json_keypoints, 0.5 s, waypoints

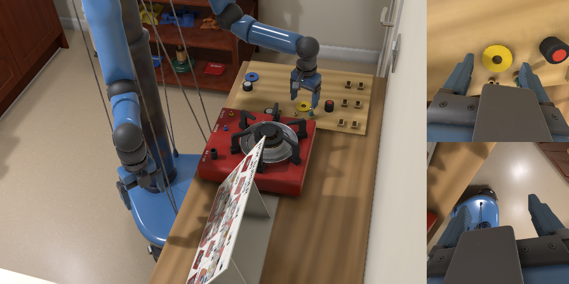R 403 -487 146, 4 -3 -100, -34 -94 2, 94. L 527 199 46, 0 0 -100, 100 -4 0, 74. Base. Camera 1166 -1031 1259, -46 52 -71, 80 60 -8
{"right": {"points": [398.0, -482.9, 265.6, 421.9, -433.4, 144.7, 383.2, -540.6, 146.9]}, "left": {"points": [527.8, 198.9, 165.7, 574.7, 197.1, 45.6, 480.3, 200.6, 45.8]}, "base": [0.0, 0.0, 0.000]}

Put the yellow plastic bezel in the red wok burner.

{"right": {"points": [397.8, -482.7, 265.8, 421.8, -433.3, 144.9, 383.1, -540.5, 147.1]}, "left": {"points": [526.6, 199.0, 142.8, 569.6, 197.3, 22.8, 483.3, 200.5, 22.8]}, "base": [-0.1, -0.2, 0.000]}
